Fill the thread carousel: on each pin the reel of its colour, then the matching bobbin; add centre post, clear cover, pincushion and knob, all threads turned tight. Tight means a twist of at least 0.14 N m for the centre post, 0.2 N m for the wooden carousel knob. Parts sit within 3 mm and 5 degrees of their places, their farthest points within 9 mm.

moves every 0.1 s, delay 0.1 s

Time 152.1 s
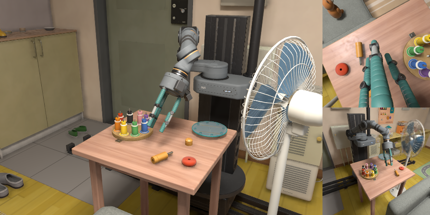C521 R495612490455579458412468535046e532544579

R513516469494505506500
R509515479496503504500
R503508490
hold
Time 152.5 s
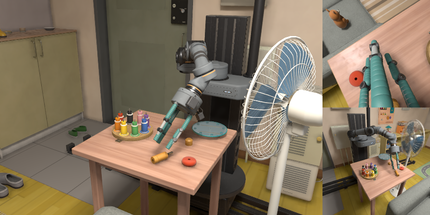C521 R501620476446572456418465544046e539556566

R500500500499500500500
hold
R500500500
R500501500
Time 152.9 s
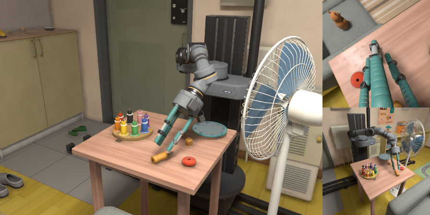C521 R501621475445571456418465545046e539558566

R500506500500501500500
R501512500
R501516500500501500500
R500517500
